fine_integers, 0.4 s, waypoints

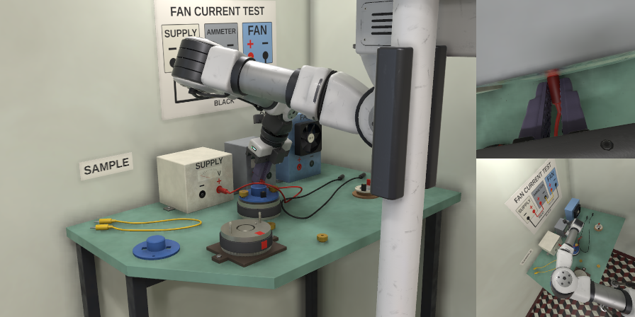R 787 -178 49, 43 2 -90, 5 -100 0, 11. Base. Camera -249 675 435, 77 -59 -24, -61 -79 -3
78685,-17755,4858,-30533,-724,-6848,1149,0,0,0

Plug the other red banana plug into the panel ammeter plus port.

78745,-17713,4867,-30536,-723,-6792,3049,36,-4,2
